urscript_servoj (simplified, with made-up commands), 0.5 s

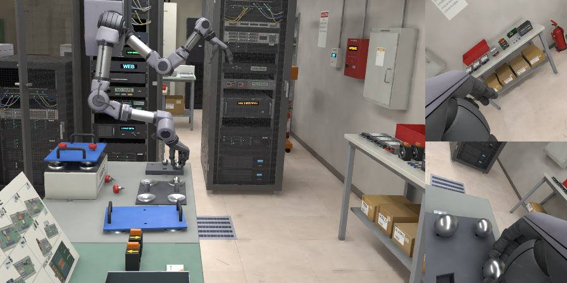R joints -14 12 94 43 -57 -57, 344 -266 39, 0 0 -100, 69 72 0, 24, tips 15 27 124, 22 66 125, 5 66 125, -11 40 63, -27 38 57. L joints 45 -18 98 -19 -106 -3, 603 168 506, 0 0 -100, -100 0 0, 96, tips 15 12 123, 26 -105 124, 5 -106 125, -16 -106 122, -40 -102 103. Torso joints 739. Base. Camera 185 -2383 668, 15 96 -23, 99 -14 4
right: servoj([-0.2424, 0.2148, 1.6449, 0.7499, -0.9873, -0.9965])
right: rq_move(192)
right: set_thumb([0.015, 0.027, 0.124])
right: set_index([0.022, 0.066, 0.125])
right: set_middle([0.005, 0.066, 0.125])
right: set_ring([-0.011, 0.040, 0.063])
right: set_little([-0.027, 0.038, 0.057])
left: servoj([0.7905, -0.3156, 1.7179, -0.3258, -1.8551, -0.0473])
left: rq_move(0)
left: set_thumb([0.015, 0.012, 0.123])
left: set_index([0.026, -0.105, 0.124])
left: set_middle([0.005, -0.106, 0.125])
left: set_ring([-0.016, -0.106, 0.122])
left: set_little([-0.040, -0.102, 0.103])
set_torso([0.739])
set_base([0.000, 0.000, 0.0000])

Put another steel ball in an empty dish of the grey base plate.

right: servoj([-0.3716, 0.3812, 1.8685, 0.8296, -1.0084, -0.8561])
right: rq_move(232)
right: set_thumb([0.020, 0.065, 0.107])
right: set_index([0.020, 0.046, 0.118])
right: set_middle([0.005, 0.046, 0.116])
right: set_ring([-0.011, 0.041, 0.058])
right: set_little([-0.027, 0.038, 0.053])
set_base([0.000, 0.000, -0.0001])
